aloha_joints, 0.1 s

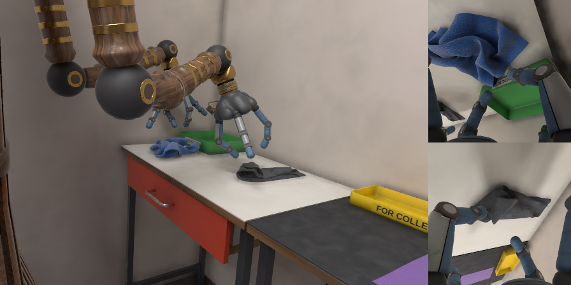R joints 8 7 -37 103 -19 -98 63, 615 -94 891, 33 -25 -91, 72 -56 42, 70, tips 0 -45 179, 146 0 158, 0 44 178, -144 0 159. L joints -5 6 20 108 11 -106 -90, 597 304 906, 17 -17 -97, -18 96 -20, 47, tips 0 33 179, 146 0 158, 0 -33 179, -145 0 159. Torso joints 521. Base. Camera -59 -829 1096, 58 79 -19, 81 -58 8
[-0.094, 0.096, 0.350, 1.887, 0.184, -1.843, -1.571, 0.24, 0.000, 0.033, 0.179, 0.146, 0.000, 0.158, 0.000, -0.033, 0.179, -0.145, 0.000, 0.159, 0.132, 0.116, -0.647, 1.802, -0.327, -1.706, 1.101, 0.36, 0.000, -0.045, 0.179, 0.146, 0.000, 0.158, 0.000, 0.044, 0.178, -0.144, 0.000, 0.159, 0.521, 0.000, 0.000, 0.000]

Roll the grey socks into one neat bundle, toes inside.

[-0.094, 0.097, 0.350, 1.886, 0.183, -1.843, -1.571, 0.24, 0.000, 0.033, 0.179, 0.146, 0.000, 0.157, 0.000, -0.033, 0.179, -0.146, 0.000, 0.158, 0.099, 0.039, -0.690, 1.790, -0.562, -1.593, 1.222, 0.36, 0.000, -0.045, 0.179, 0.145, 0.000, 0.159, 0.000, 0.044, 0.178, -0.147, 0.000, 0.157, 0.521, 0.000, 0.000, 0.000]
